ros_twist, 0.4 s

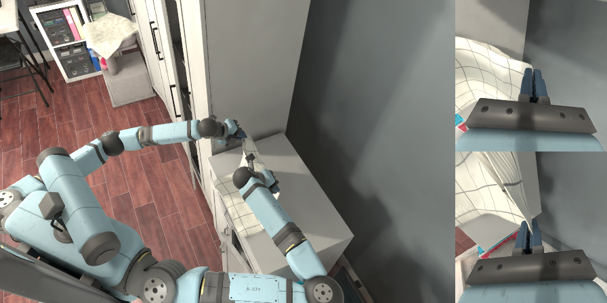R 503 -456 1137, 48 -47 -74, 53 -51 67, 3. L 690 -260 1129, 57 -55 -60, 43 -42 80, 3. Camera -128 -565 2162, 55 25 -79, 40 -92 -1

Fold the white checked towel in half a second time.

right_twist: {linear: {x: 0.003, y: -0.007, z: -0.025}, angular: {x: 0.00, y: 0.00, z: 0.00}}
right_gripper: {position: 0.000}
left_twist: {linear: {x: 0.005, y: -0.008, z: -0.023}, angular: {x: 0.00, y: 0.00, z: 0.00}}
left_gripper: {position: 0.000}
